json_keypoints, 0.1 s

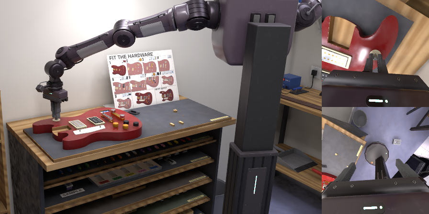R 305 -190 439, 0 1 -100, -51 -86 0, 110. L 254 782 81, 0 0 -100, 73 69 0, 11. Base. Camera -1466 696 714, 92 -21 -32, -20 -98 5
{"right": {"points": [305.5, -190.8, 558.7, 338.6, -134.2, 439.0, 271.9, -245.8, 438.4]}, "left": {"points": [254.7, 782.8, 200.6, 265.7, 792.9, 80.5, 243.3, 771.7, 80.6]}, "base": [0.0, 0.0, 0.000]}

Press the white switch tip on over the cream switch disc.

{"right": {"points": [305.5, -190.8, 558.6, 338.7, -134.2, 438.9, 271.9, -245.7, 438.3]}, "left": {"points": [254.7, 783.3, 201.5, 271.2, 798.6, 81.4, 237.8, 767.1, 81.6]}}
